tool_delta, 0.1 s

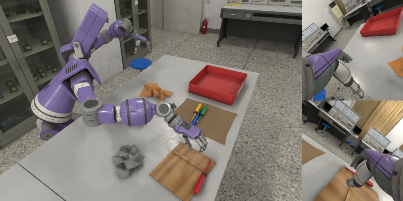R 170 663 569, 25 96 -15, 82 -29 -49, 42, tips 15 19 124, 21 75 125, 4 75 125, -12 75 121. L -84 541 1377, 0 100 0, -94 0 -35, 96, tips 15 12 123, 21 -106 124, 4 -106 125, -12 -107 122. Base. Camera 1543, -2 59 81, 100 4 0

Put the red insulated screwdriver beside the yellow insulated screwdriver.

R460517510500500501501t500500500i500500500m500500500 L500500500 B500500500
